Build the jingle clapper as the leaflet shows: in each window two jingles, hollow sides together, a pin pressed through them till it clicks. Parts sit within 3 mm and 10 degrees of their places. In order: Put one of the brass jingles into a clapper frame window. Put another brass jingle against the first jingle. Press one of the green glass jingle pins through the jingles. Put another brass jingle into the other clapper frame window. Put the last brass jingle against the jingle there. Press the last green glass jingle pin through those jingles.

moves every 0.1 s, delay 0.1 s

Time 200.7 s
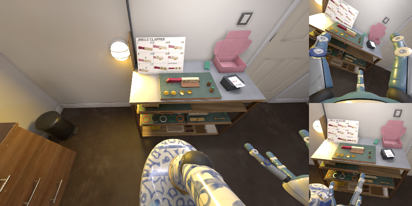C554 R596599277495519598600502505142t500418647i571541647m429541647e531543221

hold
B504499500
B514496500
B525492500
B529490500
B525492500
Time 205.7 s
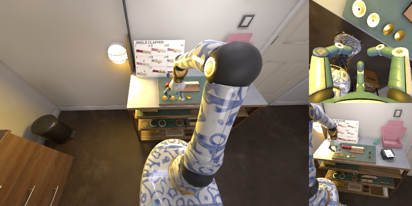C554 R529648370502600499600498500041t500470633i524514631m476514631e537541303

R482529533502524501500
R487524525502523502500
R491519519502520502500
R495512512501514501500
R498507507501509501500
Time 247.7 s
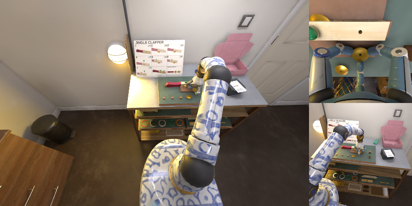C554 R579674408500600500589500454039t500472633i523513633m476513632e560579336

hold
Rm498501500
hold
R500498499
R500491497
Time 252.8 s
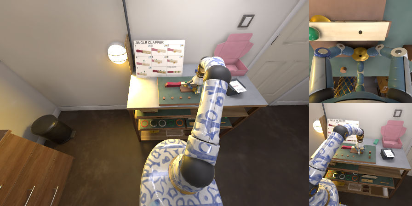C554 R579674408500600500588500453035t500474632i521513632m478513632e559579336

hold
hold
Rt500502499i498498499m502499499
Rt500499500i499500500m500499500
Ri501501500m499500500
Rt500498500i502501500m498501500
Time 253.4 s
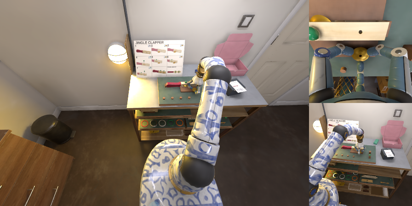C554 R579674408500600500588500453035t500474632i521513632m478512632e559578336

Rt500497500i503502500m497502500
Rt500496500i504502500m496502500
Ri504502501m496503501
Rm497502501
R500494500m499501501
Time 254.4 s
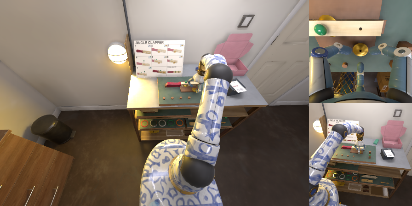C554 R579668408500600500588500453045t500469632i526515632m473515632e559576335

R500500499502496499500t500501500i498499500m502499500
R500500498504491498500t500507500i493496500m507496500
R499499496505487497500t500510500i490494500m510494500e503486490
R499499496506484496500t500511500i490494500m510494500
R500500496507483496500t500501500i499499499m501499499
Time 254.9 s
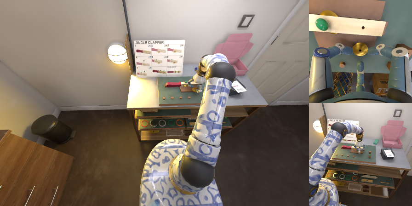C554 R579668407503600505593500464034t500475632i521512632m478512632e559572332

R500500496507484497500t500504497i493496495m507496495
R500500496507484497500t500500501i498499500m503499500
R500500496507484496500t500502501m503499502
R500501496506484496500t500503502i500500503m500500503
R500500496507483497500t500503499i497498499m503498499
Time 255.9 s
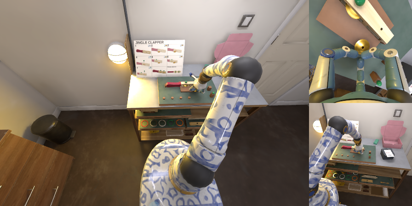C554 R579668404504594535596486526013t500484631i512507631m488507631e567559318

R501500496506484497500
R500501497506485497500
R500501497505489498500
R500500498503494499500
hold
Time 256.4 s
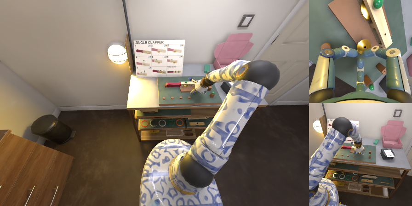C554 R579668403499589545585477547017t500483633i514508632m486508632e573559313

hold
hold
Ri500500504
Ri512507506
Ri512507506
Ri513508505
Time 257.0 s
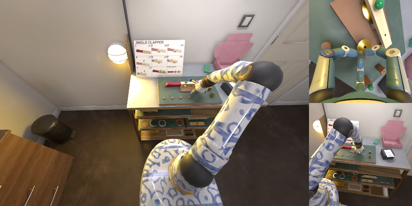C554 R579668403498589545585477548022t500483633i521512638m486508632e574559313

R500500500i513508504
Ri514508503
Ri514508503
Ri514508502
Ri515508501
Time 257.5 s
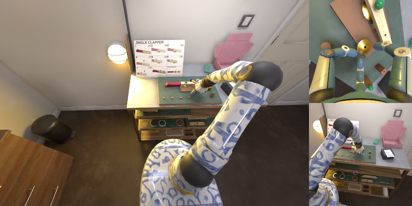C554 R579668403498589545585477548037t500483633i540523643m486508632e574559313

Ri515508500
Ri513507499
Ri510506500
R500500500i507505500
R500503500i506504500
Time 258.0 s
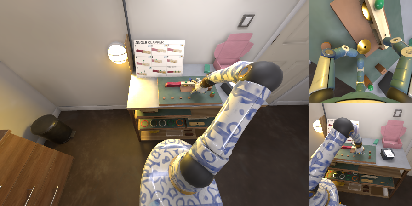C554 R579668403498589545585477548051t500484633i558533643m486508632e574559313

R501506501i505503500
R501508501i505503500
R500508501i505503500
R500506502i505503500
R500505504i505503500
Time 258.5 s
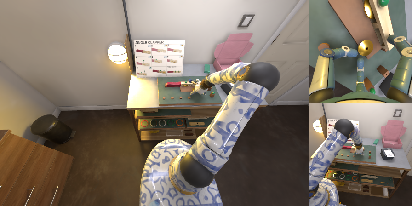C554 R579672403498589545585478548056t500484633i565538643m486508632e574561315

R500503506499500500500i505503500
R500501508498500500500i505503500
R499500511497500500500i505503499
R499500513497500500500i505503499
R499500514496500500500i506503498
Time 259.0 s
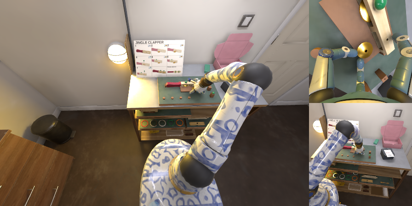C554 R579673408498591541585480549062t500484632i574543643m486508632e573564319

R500500514496500500500i505503498
R499501513496500500500i505503498
R499501511497500500500i505503498
R499501506
Ri504502498
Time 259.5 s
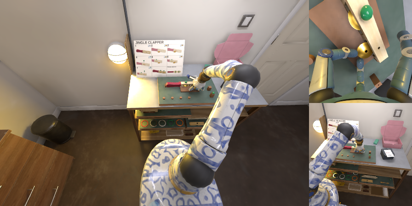C554 R578673413498593536585483550068t500484632i581547640m486508632e572569324

Ri504502498
hold
R500500502
R500500505
R500501508
R500501511e502508505
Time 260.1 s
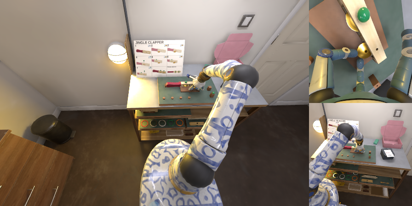C554 R578673415498593536585483550072t500484632i586549638m486508632e572570325

R500501511e502509506
R501501509e500507505
R500501507e499505504
Re500503502
hold
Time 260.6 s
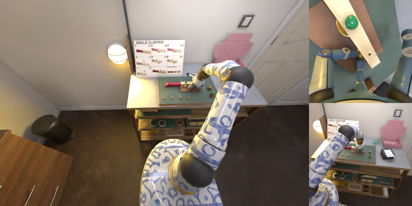C554 R578673419498593536585483550071t500484632i586549638m486508632e572573327

hold
R501496496t500484503i480489509m493505501
R501489492t500490501i476486509
R503479488500502500500i478487507
R507472485499505500500t500501498i485491502m497502500
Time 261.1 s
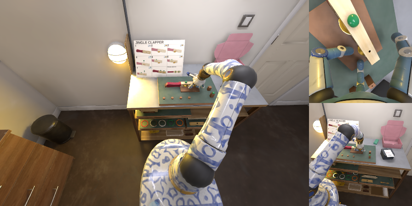C554 R579669416499593536586482549067t500474634i565537646m480512633e572569324

R515473481498510500500t500501499i488493501
R523479477498515500500i489494500
R531487475498518500500t500493505i489494500
R536493475498519501500t500487507i490494500
R539496474498519501500t500489506i489494500
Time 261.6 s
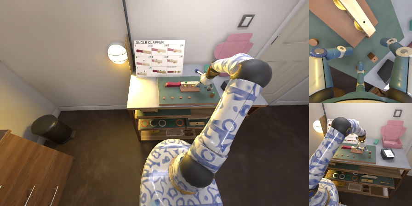C554 R593659404507594533596484524059t500469637i548528646m479513633e570559316

R540497474498519500500i489494500
R534497477498516500500i490494496
R527498482498513500500i490494492e505499495
R516499490498508500500i490494488
Ri490494490
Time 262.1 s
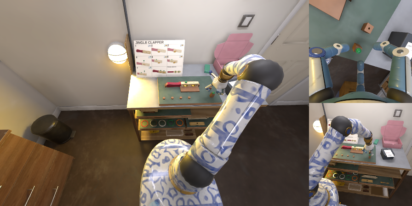C554 R609658394514595527599485499050t500463640i532518639m479513633e572557312

R500500500i490494493
Rt500505497i497498500m504498498
Rt500514493i490494496m512493493
Rt500506494i497499499m499500500
Rt500503496
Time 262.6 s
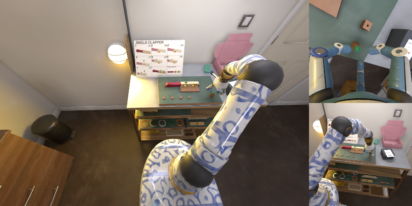C554 R609658394515595526599485499029t500473634i520512632m485509629e572557313

Rt500500499
R500505500t500504500
R499515501501500499500t500504500
R499521502
R499520501
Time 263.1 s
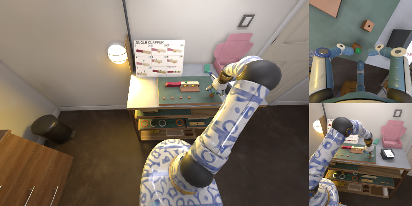C554 R609663394515595527599484499034t500475633i521513632m478512632e572559315

R500512500
R500505499
R500501500
hold
hold
Rt500505500i496497500m504498500
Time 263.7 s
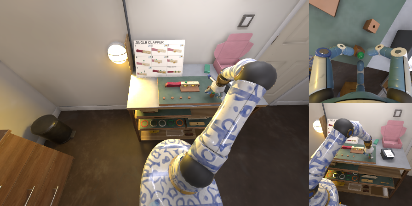C554 R609667394515595527599484499034t500475633i521513632m478512632e573561316

hold
Rm504498500
Rt500503500i496498500m504498500
Rt500503500i496498500m504498500
Rt500503500i496498500m504498500
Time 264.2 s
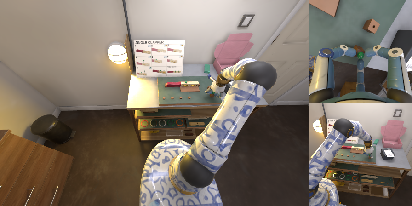C554 R609667394516595527599484499022t500481633i516509632m484509633e573561316

Rt500504500i496498500m504498500
Rt500504500i496498500m504498500
Rt500504500i496498500m504497500
Rt500502500i501500500m500499500
Rt500503497i495497496m505497496
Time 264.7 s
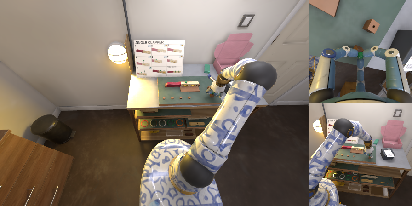C554 R609667394516595527599484499014t500485633i512507633m487507633e573561316

Rt500506494i490494492m510495492
Rt500509492i486492489m514492489
Rt500509494i488493491m513493491
R500496500t500508496i487493491
R500491500
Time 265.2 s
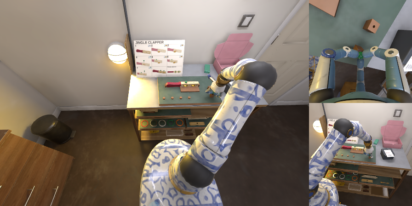C554 R609667394515595527599484499011t500486631i512507632m488507631e573561316

R500482500i487493490
R500472500
R494472506500499500500
R483480517500496500500
R472489528500493500500
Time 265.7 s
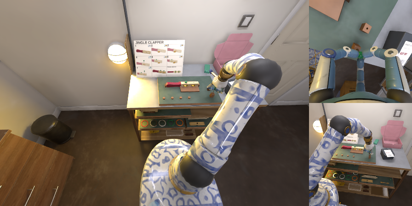C554 R607655396515595528599484500011t500487632i512507632m488507632e570557313

R465496535500491500500
R462500538500490500500
R460501539500490500500
R462500536500491500500e492518521
R467500532500492500500
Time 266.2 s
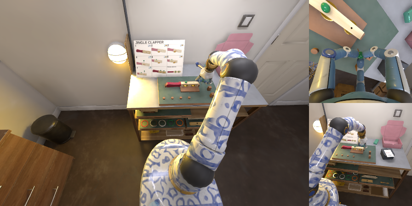C554 R585654417510595529597484518011t500487632i512507632m488507632e564564324

R476500524501494500500
R488500512
hold
hold
hold
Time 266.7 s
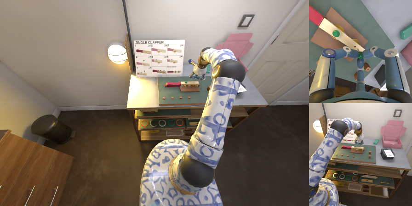C554 R579654423508595530596484523011t500487632i512507632m488507632e562568328

R499504500498500501500
R498508499496500502500i487493488m512494491
R498510500496500502500
R499508500
R499507500
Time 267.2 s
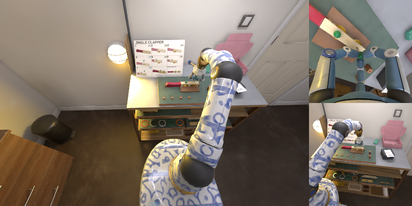C554 R578658423506596526596487524011t500487632i512507632m488507632e563571330

R500505500
R500503500
hold
hold
R500503499t500509494i484491486m515493489
R500506499499500500500t500511493i481490483m518491486
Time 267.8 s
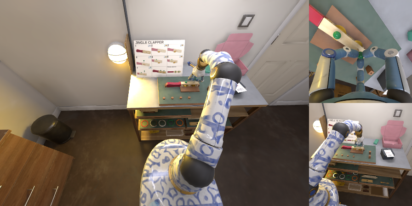C554 R578659423506596526596487524011t500487632i512507632m488507632e563572331

R500509500t500512492i481489482m518491485
R500510500
R501511500i481489481
R501512500
R500512500
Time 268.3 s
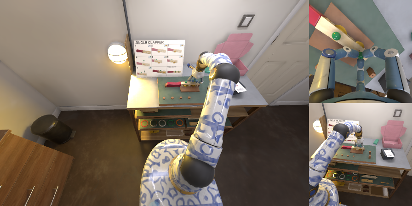C554 R578663423506597525596488524011t500487631i512507632m489507631e563574332

R500515500
R500516500
R500513500
R500509500t500511494m517490487
hold
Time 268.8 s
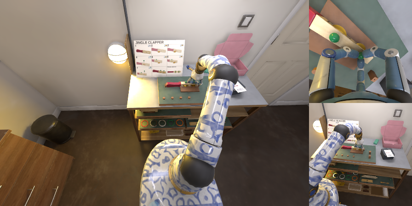C554 R578667423506597525596487524011t500487630i512507632m489508631e563576334

hold
R500506500t500505497i489494491m509495494
R500504500t500500499i499500500m501500500
R500502500t500499500i501500500m499500500
R500500500t500498500i501501500m499501500
R500500500t500498500i502501500m498501500
R500498500t500497500i502501500m498501500
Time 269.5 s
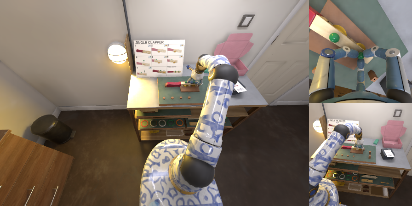C554 R578667423506597525596488524014t500485630i514508632m488508631e563575333

R500490499t500491501i509505500m491505501
R500480498t500485502i513508500m486507501
R501471490t500487502i511507501m488506502
R501465481i507504501
R501461472
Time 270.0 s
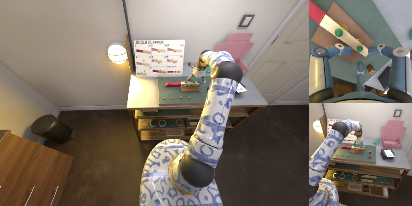C554 R578655419506597525596487524044t500470632i526515632m475515632e562567327

R501461468
R502465470
R501473476e501478476
R500485487
hold
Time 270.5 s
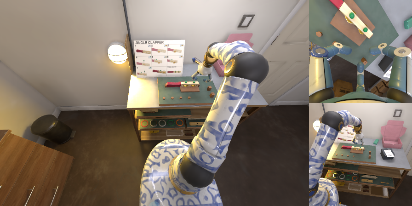C554 R579640406507596525596487524045t500469632i527515633m474515633e561553314

R500500500
hold
hold
hold
hold
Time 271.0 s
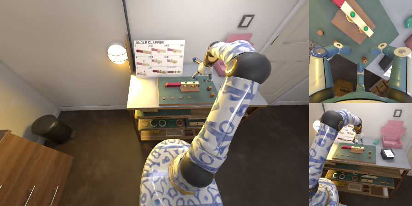C554 R579640405506597525596487524045t500469632i527515633m474515633e561553314

hold
hold
hold
hold
hold
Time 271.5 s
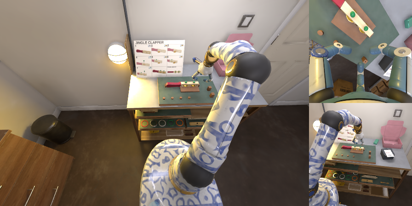C554 R579640405506597525596487524045t500469632i527515633m474515633e561553314

done
